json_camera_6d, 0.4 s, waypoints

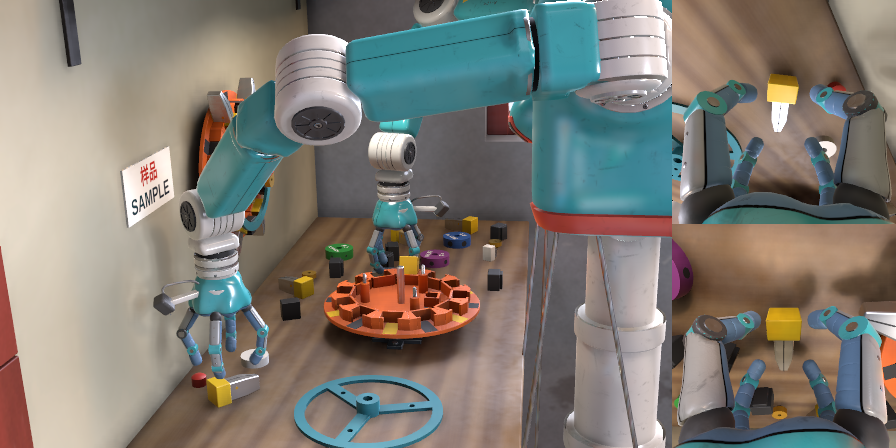R 113 73 1642, 5 96 29, -82 21 -54, 61, tips 0 -37 123, 38 0 123, 0 38 123, -37 0 123. L -156 187 1229, 5 96 29, -100 3 7, 67, tips 0 40 124, 41 0 123, 0 -40 123, -41 0 123. Base. Camera 592, -5 -96 -29
{"right": {"position": [0.113, 0.073, 1.642], "rotation": [0.572, 0.210, -0.793, -0.818, 0.206, -0.536], "gripper": 0.061, "thumb": [0.000, -0.037, 0.123], "index": [0.038, 0.000, 0.123], "middle": [0.000, 0.038, 0.123], "ring": [-0.037, 0.000, 0.123]}, "left": {"position": [-0.156, 0.187, 1.229], "rotation": [-0.062, 0.295, -0.953, -0.997, 0.027, 0.073], "gripper": 0.067, "thumb": [0.000, 0.040, 0.124], "index": [0.041, 0.000, 0.123], "middle": [0.000, -0.040, 0.123], "ring": [-0.041, 0.000, 0.123]}, "base": [0.000, 0.000, 0.000]}

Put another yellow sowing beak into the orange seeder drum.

{"right": {"position": [0.113, 0.080, 1.644], "rotation": [0.572, 0.211, -0.792, -0.818, 0.205, -0.537], "gripper": 0.047, "thumb": [0.000, -0.029, 0.123], "index": [0.030, 0.000, 0.123], "middle": [0.000, 0.030, 0.123], "ring": [-0.030, 0.000, 0.123]}, "left": {"position": [-0.156, 0.187, 1.229], "rotation": [-0.062, 0.295, -0.953, -0.997, 0.027, 0.073], "gripper": 0.067, "thumb": [0.000, 0.040, 0.124], "index": [0.041, 0.000, 0.123], "middle": [0.000, -0.041, 0.123], "ring": [-0.041, 0.000, 0.123]}, "base": [0.000, 0.000, 0.000]}
